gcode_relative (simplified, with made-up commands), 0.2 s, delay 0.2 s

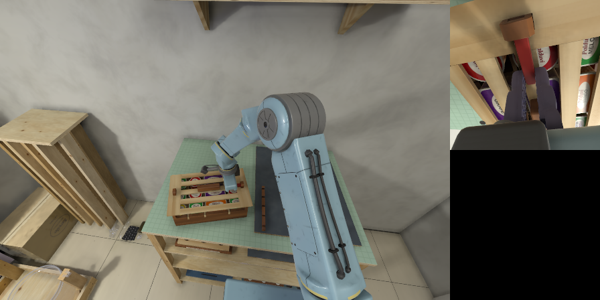R 506 242 104, 2 -9 -100, -96 -26 0, 11. Camera 22 196 740, 73 10 -68, 13 -99 0

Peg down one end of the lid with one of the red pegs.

G91 G1 X2.4 Y-7.5 Z0.0 A0.0 B0.0 C0.0 S8.4
